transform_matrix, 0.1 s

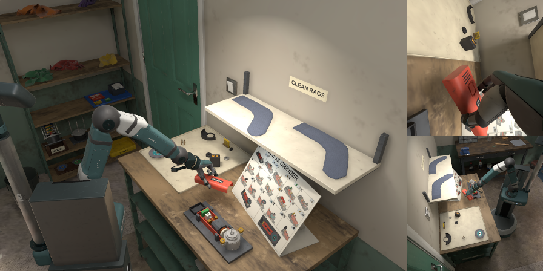R 233 -498 112, -30 -43 -85, 82 -57 0, 35, tips 14 12 124, 15 80 125, 6 45 63. Base. Camera -986 -396 1139, 84 -5 -54, -7 -100 -2
matrix: 0.488 0.821 -0.295 0.233 0.699 -0.571 -0.431 -0.498 -0.522 0.004 -0.853 0.112; gripper: 0.035; thumb: 0.014 0.012 0.124; index: 0.015 0.080 0.125; middle: 0.006 0.045 0.063
base: 0.000 0.000 0.000

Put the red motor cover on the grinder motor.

matrix: 0.565 0.757 -0.328 0.183 0.652 -0.653 -0.385 -0.495 -0.506 0.003 -0.863 0.113; gripper: 0.020; thumb: 0.015 0.029 0.122; index: 0.016 0.063 0.123
